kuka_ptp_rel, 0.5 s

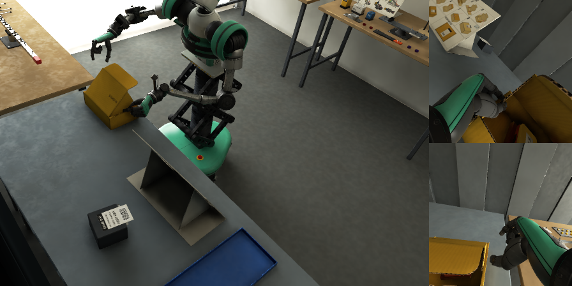R joints 46 56 -33 125 33 -63 75, 563 -166 1016, 39 41 -83, 92 -26 31, 34, tips 15 13 125, 15 81 125, 6 44 74, -10 40 66, -21 39 59. L joints 15 17 -35 107 -50 -51 147, 589 93 883, 86 -47 -22, -48 -87 -2, 0, tips 16 -38 124, 17 -54 126, 6 -45 63, -10 -43 56, -22 -42 51. Torso joints 230. Base. Camera 1294 1306 2059, -54 -47 -70, -74 66 12

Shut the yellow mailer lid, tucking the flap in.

R: PTP_REL {A1 18.20, A2 -18.16, A3 -12.73, A4 -7.94, A5 1.15, A6 -18.14, A7 -15.04}
R: GRIP(36.3)
